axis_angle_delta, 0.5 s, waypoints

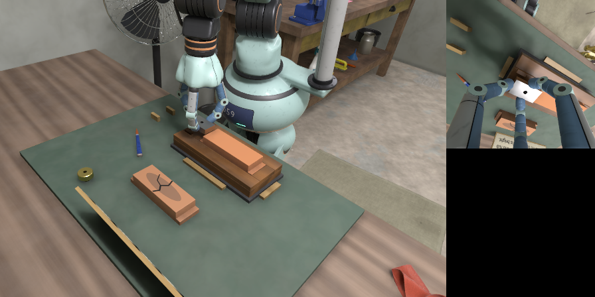R 375 152 77, 1 3 -100, 5 100 3, 30, tips 0 -22 145, 20 12 146, -21 12 146. Base. Camera 821 562 468, -63 -48 -61, -65 76 7

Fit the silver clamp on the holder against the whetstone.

position: 0.0 0.0 -1.3; rotation: 0.09 -0.99 -0.12 0.5; gripper: 1.6; thumb: 0.0 0.7 -0.3; index: -1.3 -0.6 -0.6; middle: 1.3 -0.6 -0.6
base: 0.0 0.0 0.0
